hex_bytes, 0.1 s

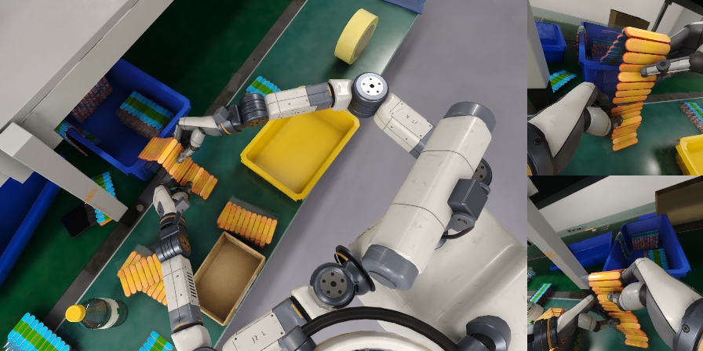R -212 806 355, -51 57 -64, -79 0 62, 0, tips 15 40 124, 22 51 126, 5 54 125, -13 48 122, -27 49 109. L -210 912 323, 40 64 66, 86 0 -51, 0, tips 16 -41 123, 18 -54 126, 4 -52 124, -13 -47 121, -27 -50 109. Camera 1796, -1 94 35, 100 1 0

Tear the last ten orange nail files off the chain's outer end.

81B8097E3800800800FFF8008008008008008008008008008008008008008008007FA801802800800800FFF800800800800800800800800800800800800800800800
